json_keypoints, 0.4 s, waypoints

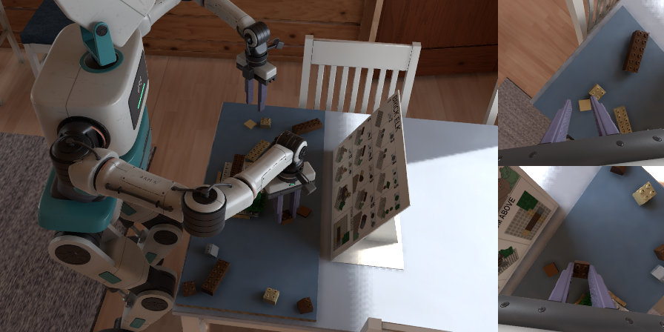R 518 -129 74, 1 0 -100, -92 -40 0, 30. L 428 318 85, 0 0 -100, 72 -69 0, 41. Base. Camera 438 -1028 1224, -1 68 -73, 100 3 1
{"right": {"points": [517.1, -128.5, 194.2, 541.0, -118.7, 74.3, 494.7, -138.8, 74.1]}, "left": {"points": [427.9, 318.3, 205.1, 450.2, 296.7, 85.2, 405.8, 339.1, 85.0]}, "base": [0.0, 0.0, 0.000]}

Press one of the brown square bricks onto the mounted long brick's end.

{"right": {"points": [460.7, -40.4, 243.5, 470.6, -38.6, 123.5, 451.0, -42.3, 123.5]}, "left": {"points": [428.0, 318.4, 205.3, 450.3, 296.8, 85.4, 405.8, 339.2, 85.2]}}
